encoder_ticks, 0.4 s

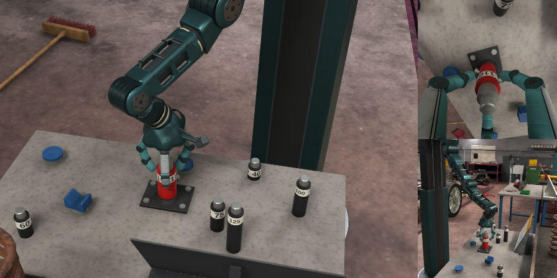R joints 16 40 31 9 -110 13, 484 -103 86, 0 0 -100, 87 -48 0, 54, tips 0 -35 152, 31 18 152, -31 18 152. Torso joints 736. Base. Camera 1234 384 924, -68 -35 -64, -46 89 2
2234,2508,2402,2146,791,2194,54,0,-35,152,31,18,152,-31,18,152,736,0,0,2048

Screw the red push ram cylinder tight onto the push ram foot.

2181,2510,2400,1936,794,1881,55,0,-35,152,31,17,152,-31,18,152,736,0,0,2048
